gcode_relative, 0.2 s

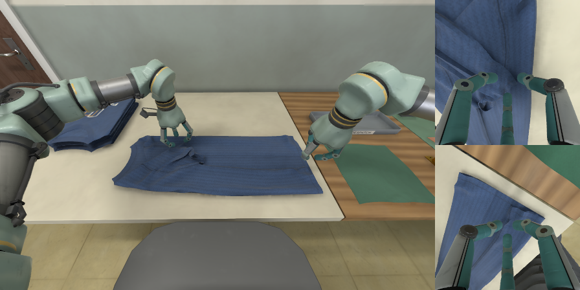R 453 -292 900, 18 0 -98, -98 0 -18, 22, tips 0 -19 147, 16 10 146, -16 9 147. L 568 148 855, 6 -4 -100, 91 41 4, 41, tips 0 28 146, 24 -14 147, -24 -14 147. Base. Head 0 45. Camera 107 -1 1285, 71 0 -71, 0 -100 0

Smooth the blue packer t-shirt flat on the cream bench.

T1 G91 G1 X0.0 Y-0.4 Z-0.1 A0.0 B0.0 C0.0 S21.2
T2 G91 G1 X-3.7 Y-6.6 Z-3.5 A1.5 B1.8 C0.3 S41.0
